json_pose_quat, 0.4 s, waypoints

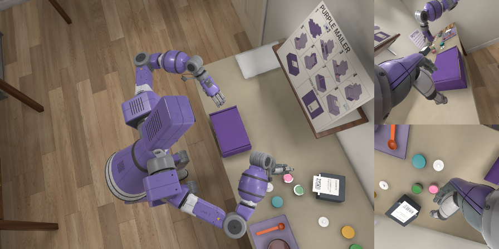R 623 -250 147, 88 -26 -39, -37 11 -92, 24, tips 15 27 125, 21 66 126, 4 67 126, -13 67 122. L 411 215 148, 8 -19 -98, -36 91 -21, 80, tips 15 1 124, 21 -94 125, 4 -94 125, -13 -94 121. Base. Camera 305 -447 1599, -4 37 -93, 95 -28 -15
{"right": {"position": [0.623, -0.250, 0.147], "rotation": [0.330, -0.497, 0.670, -0.442], "gripper": 0.024, "thumb": [0.015, 0.027, 0.125], "index": [0.021, 0.066, 0.126], "middle": [0.004, 0.067, 0.126], "ring": [-0.013, 0.067, 0.122]}, "left": {"position": [0.411, 0.215, 0.148], "rotation": [0.023, -0.189, 0.976, -0.103], "gripper": 0.080, "thumb": [0.015, 0.001, 0.124], "index": [0.021, -0.094, 0.125], "middle": [0.004, -0.094, 0.125], "ring": [-0.013, -0.094, 0.121]}, "base": [0.000, 0.000, 0.000]}

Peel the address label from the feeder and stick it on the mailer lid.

{"right": {"position": [0.691, -0.323, 0.099], "rotation": [0.290, -0.428, 0.710, -0.478], "index": [0.021, 0.065, 0.125], "middle": [0.004, 0.067, 0.125]}, "left": {"thumb": [0.015, 0.000, 0.124], "middle": [0.004, -0.095, 0.125]}}
